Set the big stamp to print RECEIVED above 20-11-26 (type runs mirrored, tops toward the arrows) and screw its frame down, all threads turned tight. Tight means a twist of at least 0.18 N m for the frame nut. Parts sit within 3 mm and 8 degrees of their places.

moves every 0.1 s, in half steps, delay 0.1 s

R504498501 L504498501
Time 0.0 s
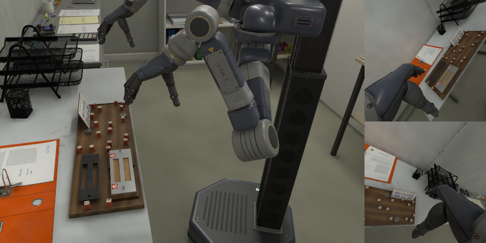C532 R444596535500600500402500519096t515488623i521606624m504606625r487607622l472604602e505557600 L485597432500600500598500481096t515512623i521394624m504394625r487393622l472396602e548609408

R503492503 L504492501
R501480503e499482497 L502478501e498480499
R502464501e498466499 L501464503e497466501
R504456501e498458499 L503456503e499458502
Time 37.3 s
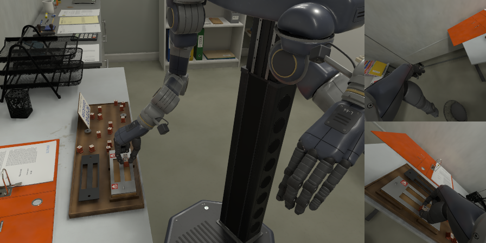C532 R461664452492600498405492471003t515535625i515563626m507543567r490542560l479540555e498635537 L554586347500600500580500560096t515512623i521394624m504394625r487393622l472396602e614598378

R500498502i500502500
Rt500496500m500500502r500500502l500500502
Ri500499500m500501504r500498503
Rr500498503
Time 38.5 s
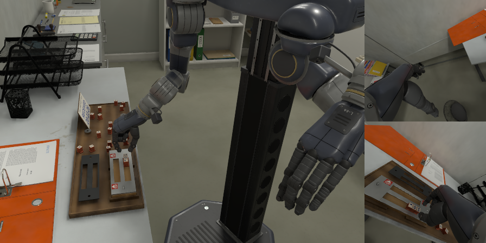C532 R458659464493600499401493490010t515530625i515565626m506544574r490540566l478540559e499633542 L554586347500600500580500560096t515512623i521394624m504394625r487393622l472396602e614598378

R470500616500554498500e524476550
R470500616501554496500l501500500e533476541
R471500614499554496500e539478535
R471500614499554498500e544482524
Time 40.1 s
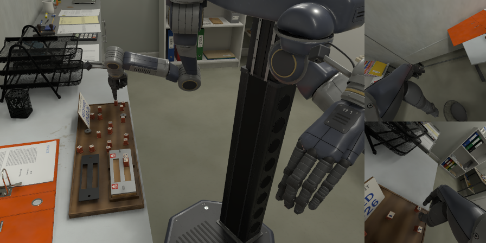C532 R433662559501600499488501599010t515529625i515565626m506543575r490540566l479539559e511631545 L553586348500600500580500560096t515512623i521394624m504394625r487393622l472396602e614598378

R500510500
R500502500500500502500
hold
R500500502500500500500
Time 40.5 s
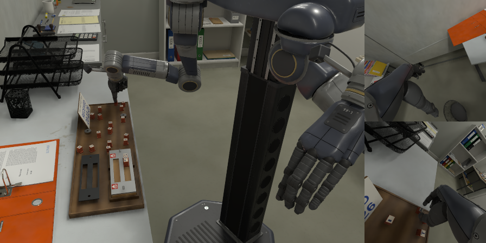C532 R433665560500600500489500599010t515529625i515565626m506543575r490540566l479539559e512632544 L554586348500600500580500560096t515512623i521394624m504394625r487393622l472396602e614598378

R500508500
R500522500500502500500t500502500i500498500
R500524500t500506500i501493500
Ri501492500
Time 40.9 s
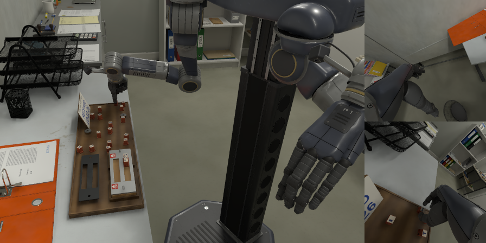C532 R433668560500600500490500600010t515529625i515565626m506543575r490540566l479539559e512632543 L554586348500600500580500560096t515512623i521394624m504394625r487393622l472396602e614598378

R502502500t500506500i501492500
R502500500t500501499
Rt500505498i501493497m500500499r500500499l500500499
Rt500507498i501492497m500500497r500500497l500500497
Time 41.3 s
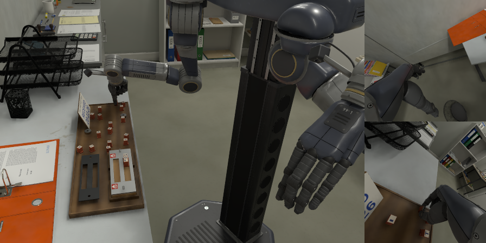C532 R433669560500600500490500600003t515533625i516559627m506543574r490540566l479539559e512632542 L554586348500600500580500560096t515512623i521394624m504394625r487393622l472396602e614598378

R500490500t501510498i501492497
R500474500t501509498i501493498m500500497r500500497
R502452499500498500500m500500497r500500497l500500498
R504430491500494500500m500500497l500501498
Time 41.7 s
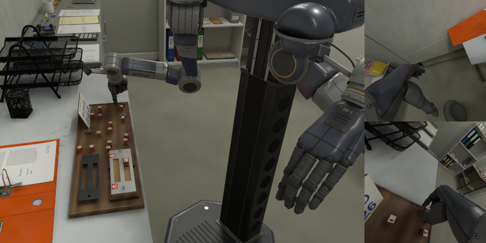C532 R432667560500600500490500600002t515534625i516558626m506543572r490540563l479539557e512632543 L553586348500600500580500560096t515512623i521394624m504394625r487393622l472396602e614598378

R512440462498482500500e498494514
R521470419496464499500m500500497r500501498l500501498e522496504
R527492393496454499500e534494503
R530498384494450499500e527488515
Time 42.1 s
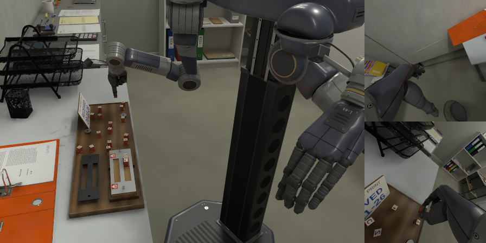C532 R435655550500600499475501597002t515534625i516558626m506544569r490540560l478540555e512631545 L553586348500600500580500560096t515512623i521394624m504394625r487393622l472396602e614598378

R530500384495448497500e512486524
R529502386495448497500e496488524
R530502384495450497500e481494516
R530500384495450495500e470500505
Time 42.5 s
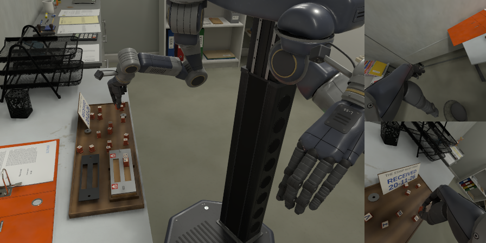C532 R441655524503600496441505581002t515534625i516558626m506544567r490541559l478540554e515629549 L554586348500600500580500560096t515512623i521394624m504394625r487393622l472396602e614598378

R528500381495448495500e463508491
R528502383495448495500e461516476
R528502383495450495500e464524462
R528500383495450495500e470526447
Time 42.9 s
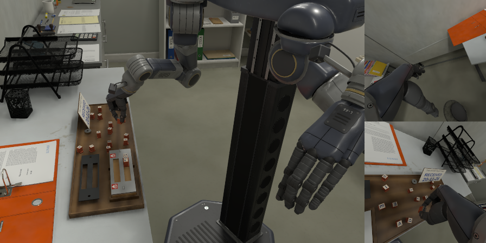C532 R448655498508600496415509552002t515534625i516558626m506544567r490541559l478540554e507630547 L554586348500600500580500560096t515512623i521394624m504394625r487393622l472396602e614598378

R530500384497450495500
R530500384497450495500
R530500384497450495500
R529500386499450496500
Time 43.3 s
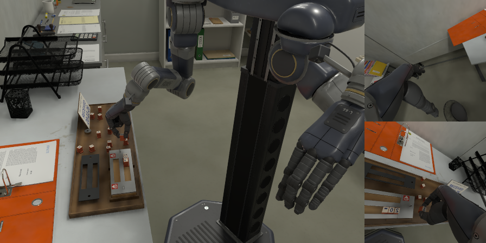C532 R455655472513599498402513516002t515534625i516558626m506544567r490541559l478540554e503636532 L553586348500600500580500560096t515512623i521394624m504394625r487393622l472396602e614598378

R526506397499454496500
R521516419499462496500
R512524454499476498500
R503532488
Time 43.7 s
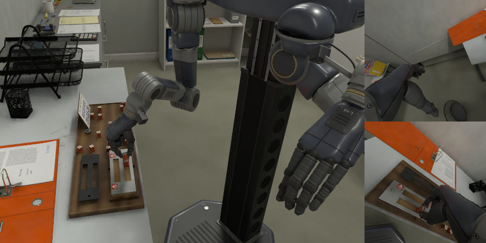C532 R460657449517598504403517482002t515534625i516558626m506544567r490541559l478540554e508639514 L554586347500600500580500560096t515512623i521394624m504394625r487393622l472396602e614598378

R498526508
R498512508
hold
hold
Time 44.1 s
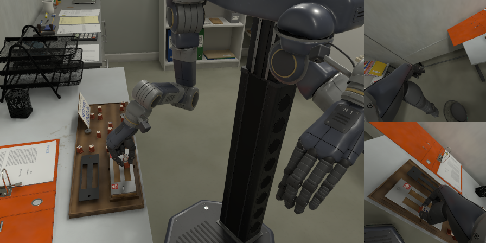C532 R461662448517598504404517478002t515534625i516558626m506544567r490541559l478540554e507639517 L554586348500600500580500560096t515512623i521394624m504394625r487393622l472396602e614598378

hold
R500500502500506502500
R500500502501508504500
R500502500501506502500
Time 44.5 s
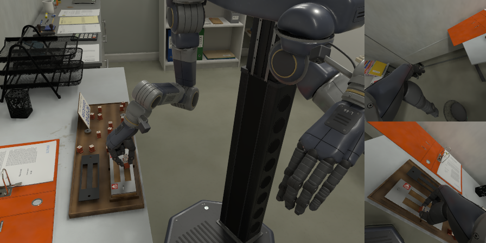C532 R461662448516599504403517480002t515534625i516558626m506544567r490541559l478540554e507639517 L554586347500600500580500560096t515512623i521394624m504394625r487393622l472396602e614598378

R500504500
Rt502508498r500501500
R497502503
R497502503500500502500
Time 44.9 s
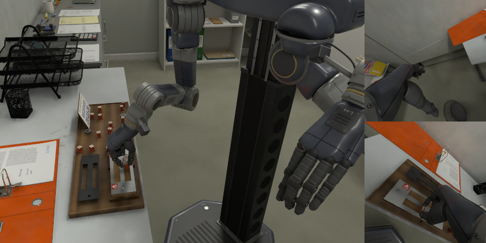C532 R460663447516599504403516483002t515534625i516558626m506544567r490541559l478540554e507639517 L554586347500600500580500560096t515512623i521394624m504394625r487393622l472396602e614598378

R501504504499500506500
R505504505496500517500
R508504508493500527500
R506502508495500519500
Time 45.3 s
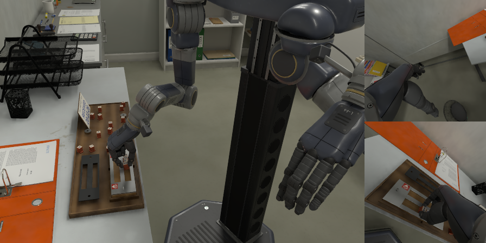C532 R460664448509600503402510483002t515533625i516558626m506544567r490542559l478540554e505639521 L554586347500600500580500560096t515512623i521394624m504394625r487393622l472396602e614598378

hold
hold
hold
Rt501506498i501494498
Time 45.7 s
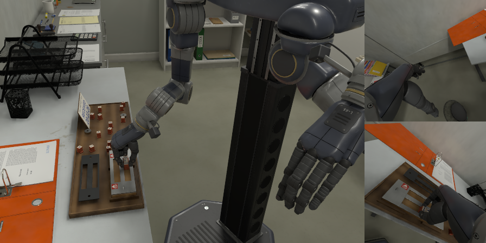C532 R461664448501600500402501482002t515533625i516558626m506544567r490542559l478540554e502638526 L554586347500600500580500560096t515512623i521394624m504394625r487393622l472396602e614598378

Rt500502500i500498500
Rt500499500i500501500
Rt500498500i500502500
Rt500497500i499503500
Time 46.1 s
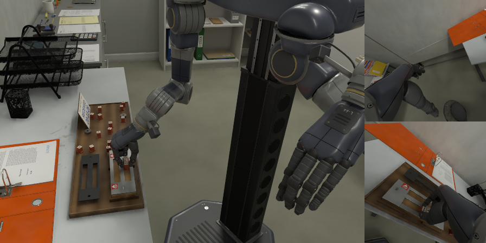C532 R461664448501600501402501483003t515532625i516558627m506544567r490542559l478540554e502638526 L554586347500600500580500560096t515512623i521394624m504394625r487393622l472396602e614598378

Rt500496500i499505500
Ri499506499m500500502r500500502l500499502
Rt500499499i500504499m500499504l500499504
Rm500498504
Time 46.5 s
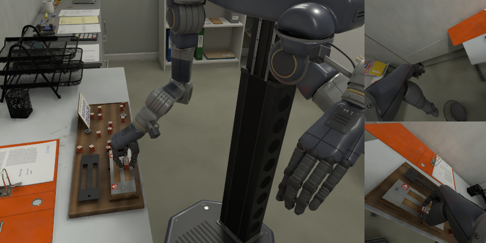C532 R461664448501600501402501483009t515528625i515562626m506544567r490542560l478540554e502638526 L554586347500600500580500560096t515512623i521394624m504394625r487393622l472396602e614598378

Rm500499504r500500502l501500504
R501496504l501500502
R501482504r500500502
R498470508500504502500m500501501r499500502l500500501
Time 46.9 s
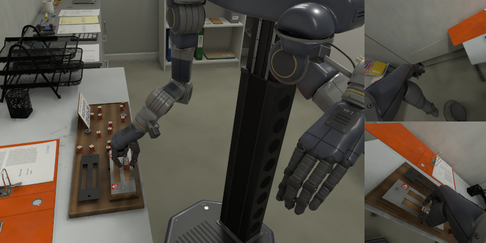C532 R461664448501600501402501483009t515529624i515565625m506542572r490541562l479539559e502638526 L554586347500600500580500560096t515512623i521394624m504394625r487393622l472396602e614598378

R487472528502526500500m500501501
R476484554506552500500m500501501r500500502
R468492570508568500500m500501501r500499501
R464496577508576500500r500499501
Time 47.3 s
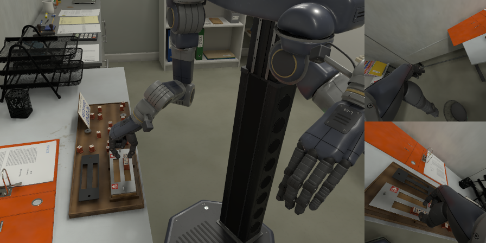C532 R458659454501600502400501503010t515529624i515565625m506543573r490541564l478539559e504639522 L554586347500600500580500560096t515512623i521394624m504394625r487393622l472396602e614598378

R463498581509578498500r500499501
R463498581507578496500
R461496581507578496500e529498421
R462496583508578494500e535490397
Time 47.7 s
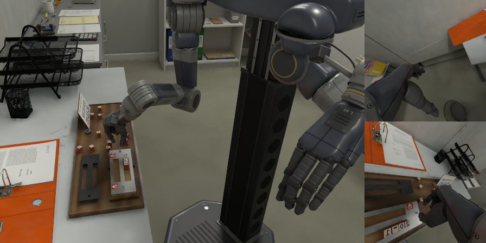C532 R450658471505600506418501557010t515529624i515565625m506544574r490540566l478539560e508639513 L554586347500600500580500560096t515512623i521394624m504394625r487393622l472396602e614598378

R467498582506578493500e525478376
R462498583506578493500e504462355
R462500583504578493500e472442342
R462502583504576493500e438426356
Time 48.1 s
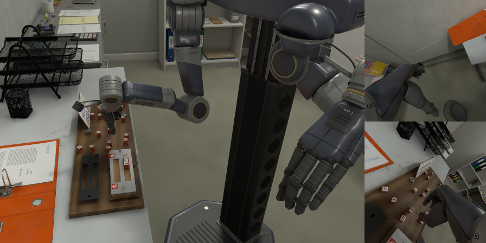C532 R442657489514599504465501593010t515529624i515565625m506544574r490540566l479539560e513635486 L554586347500600500580500560096t515512623i521394624m504394625r487393622l472396602e614598378

R470514575502566492500e420430395
R480530561501554496500e424444435
R491536535502532499500e458466464
R501534511e491480479
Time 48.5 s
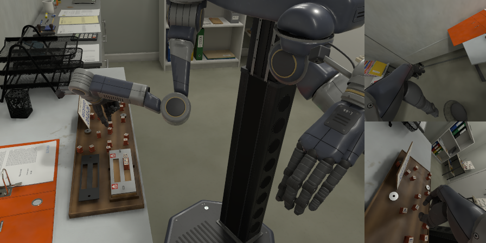C532 R436660504521598496515501599010t515529624i515565625m506544574r490540566l479539560e498620462 L553586347500600500580500560096t515512623i521394624m504394625r487393622l472396602e614598378

R506520501e505492489
R502506500
hold
R499500504
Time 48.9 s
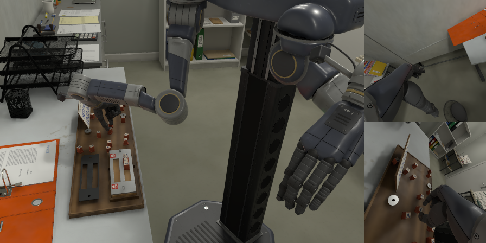C532 R436665505520598496519500598010t515529624i515565625m506544574r490540566l479539560e496618459 L554586347500600500580500560096t515512623i521394624m504394625r487393622l472396602e614598378

R499502504
R501516502
R504528501t500503500i500496500
R502520500498502500500t500504500i500495500
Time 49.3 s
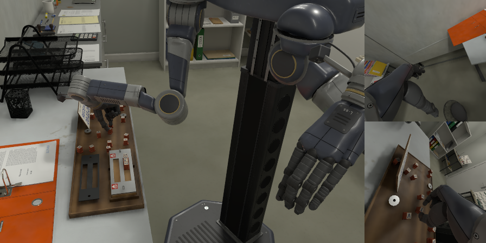C532 R436667505520598496519500598010t515529624i515565625m506544574r490540566l479539560e497618460 L554586347500600500580500560096t515512623i521394624m504394625r487393622l472396602e614598378

Ri500495500
Rt500503500i501495500
Rt500503500i501495500
Rt500503500
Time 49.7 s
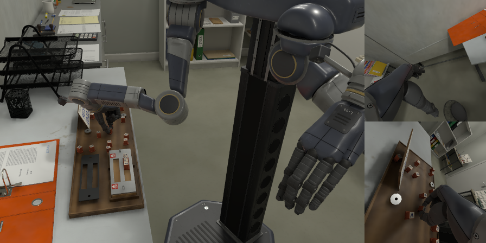C532 R436669505521598495520500598004t515532624i516560626m506544574r490540566l479539560e497619460 L554586347500600500580500560096t515512623i521394624m504394625r487393622l472396602e614598378

R501500502i500496498
Rt500505499i500494498m500500497r500500497l500500497
R500498502
R497482503t501507498i501494499m500500497r500500497l501500497
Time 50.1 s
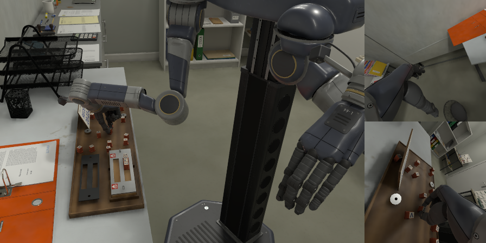C532 R436669505521598495520501598003t515533625i516558625m506544573r490540565l478539559e497619460 L554586347500600500580500560096t515512623i521394624m504394625r487393622l472396602e614598378

R497464503m500500497r500500497l501501498
R493448504m500500497l501501498
R492440500500496500500
R504454476498474501500i501493498m500500497r500501498l500500498e530492489
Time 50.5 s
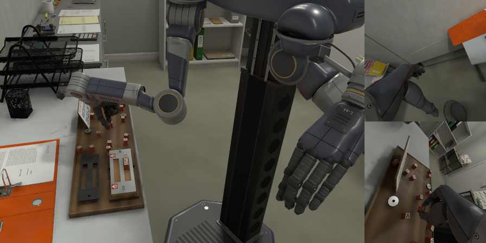C532 R435662505520598495520501598002t515534624i516558626m507544569r490540561l479540555e495617459 L554586347500600500580500560096t515512623i521394624m504394625r487393622l472396602e614598378

R522476448496450501500
R533490428496432501500
R538496417494424499500
R538500415493420496500e601518540
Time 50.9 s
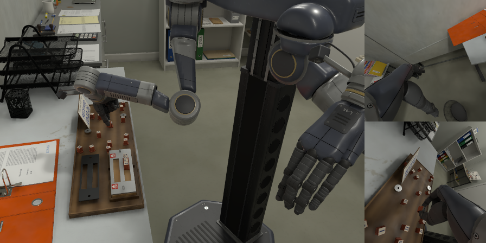C532 R439655495520598500486503599002t515533624i516558626m507544567r490541559l479540554e509618459 L554586347500600500580500560096t515512623i521394624m504394625r487393622l472396602e614598378

R538502415493420496500e589514548
R539500413493420496500e575514552
R539500411495420495500e561514553
R539500413495420495500e545512551
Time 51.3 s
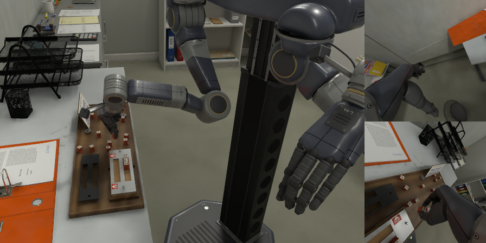C532 R447655475520598508432508572002t515533624i516558626m507544567r490541559l479540554e529622470 L554586347500600500580500560096t515512623i521394624m504394625r487393622l472396602e614598378

R539500413496420493500
R539500413498420493500
R538502415498422493500
R536508425498432493500
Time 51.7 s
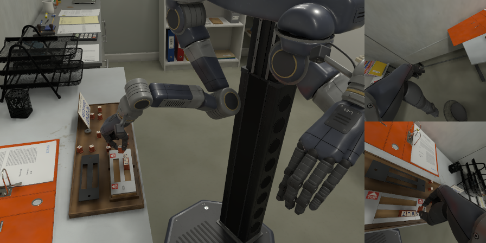C532 R456655456517597518403513519002t515533624i516558626m507544567r490541559l479540554e537625480 L554586347500600500580500560096t515512623i521394624m504394625r487393622l472396602e614598378

R529518441500446494500
R515528473499468498500
R502532500498490500500
R498522510
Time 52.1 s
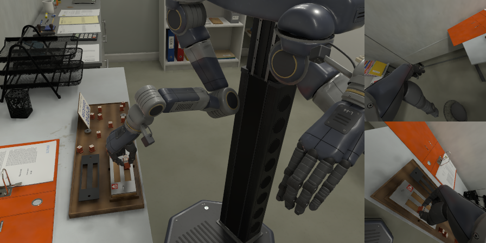C532 R462659443512596524404517479002t515533624i516558626m507544567r490541559l479540554e537628486 L554586347500600500580500560096t515512623i521394624m504394625r487393622l472396602e614598378

hold
hold
hold
hold
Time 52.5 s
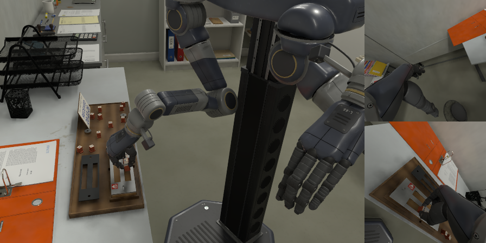C532 R461662444512596524404517478002t515533624i516558626m507544567r490541559l479540554e537629488 L554586347500600500580500560096t515512623i521394624m504394625r487393622l472396602e614598378

R500500500499502504500
R500500500498504508500e507498506
R500502502
hold
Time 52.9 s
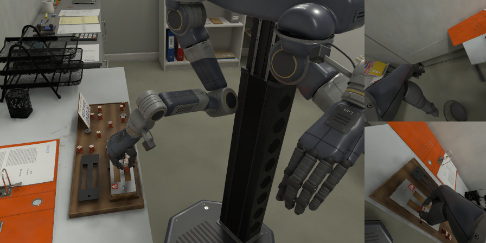C532 R461662444509597523403514480002t515533624i516558626m507544567r490541559l479540554e537629489 L554586347500600500580500560096t515512623i521394624m504394625r487393622l472396602e614598378

R500504502
R498504501
R498502501500500502500
R500502502499500506500e491510518
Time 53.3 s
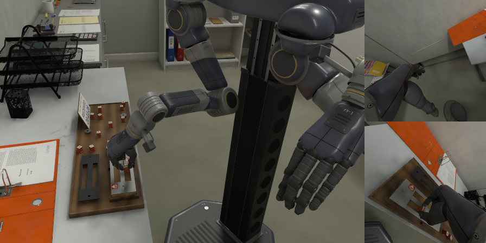C532 R461663444509597523403514480002t515533624i516558626m507544567r490541559l479540554e537629489 L554586347500600500580500560096t515512623i521394624m504394625r487393622l472396602e614598378

R503502505497502514500e448540565
R503500505495500519500e393560603
R504500507495500519500e367548602
R505504512497500514500
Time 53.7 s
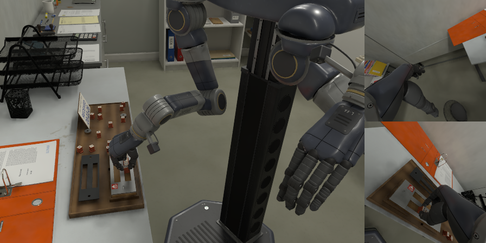C532 R461663443502598521402506481003t515533624i516557626m507544566r490541559l479540554e526636502 L554586347500600500580500560096t515512623i521394624m504394625r487393622l472396602e614598378

R504506509
hold
hold
hold
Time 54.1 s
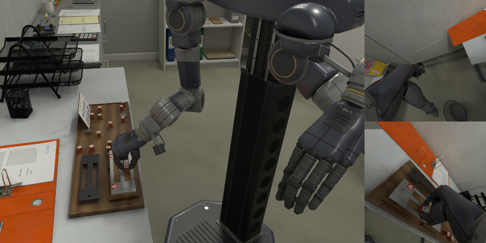C532 R462664444494598519402498480003t515533624i516557626m507544566r490541559l479540554e513639511 L554586347500600500580500560096t515512623i521394624m504394625r487393622l472396602e614598378

Rt500503499i500497499
Rt500499500i500501500
Rt500498500i500502500
Rt500497500i500503500
